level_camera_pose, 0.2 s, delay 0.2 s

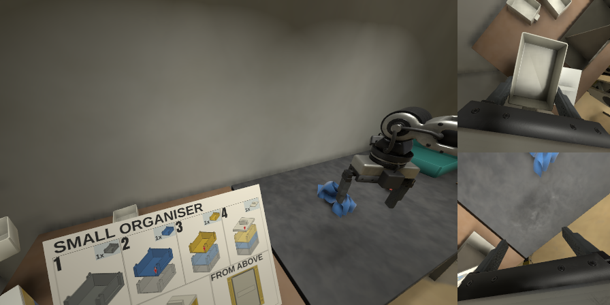R 353 318 346, 1 100 5, 99 0 -14, 110. L -482 292 168, 19 96 22, 76 0 -64, 77. Base. Head -5 27. Camera 1386, 0 46 89, 100 0 0
R588580336501600505599500486110 L379573292519596522576500436077 B500500500 E500500

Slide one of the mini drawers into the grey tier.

L373567267514597522585500448067
